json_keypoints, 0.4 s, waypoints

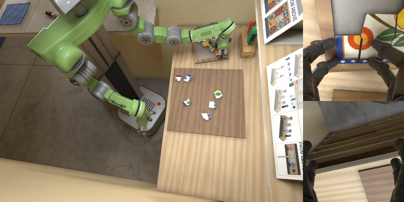R 392 -200 972, 0 0 -100, -19 98 0, 126, tips 18 -74 147, 18 74 147, -18 74 147, -18 -74 147. L 533 492 917, -5 6 -100, -58 81 8, 54, tips 18 35 147, 18 -35 146, -18 -34 146, -18 34 146. Base. Camera 754 -343 2050, -35 23 -91, 82 54 -18
{"right": {"points": [391.8, -199.3, 1092.1, 405.5, -271.4, 972.4, 377.7, -128.0, 971.9], "thumb": [18.4, -73.8, 146.7], "index": [18.4, 73.7, 146.7], "middle": [-18.4, 73.7, 146.7], "ring": [-18.4, -73.7, 146.7]}, "left": {"points": [538.8, 484.0, 1036.6, 511.6, 521.6, 919.9, 554.0, 461.6, 914.0], "thumb": [18.5, 34.8, 146.6], "index": [18.4, -35.0, 146.2], "middle": [-18.4, -34.5, 146.3], "ring": [-18.4, 34.2, 146.5]}, "base": [0.0, 0.0, 0.000]}

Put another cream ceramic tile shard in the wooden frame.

{"right": {"points": [391.9, -199.5, 1092.0, 405.6, -271.6, 972.2, 377.8, -128.2, 971.8]}, "left": {"points": [537.6, 481.7, 1049.3, 508.4, 522.7, 933.0, 554.7, 455.8, 926.4], "thumb": [18.5, 38.8, 146.6], "index": [18.4, -39.0, 146.2], "middle": [-18.4, -38.7, 146.3], "ring": [-18.4, 38.4, 146.5]}, "base": [-0.1, 0.1, 0.000]}
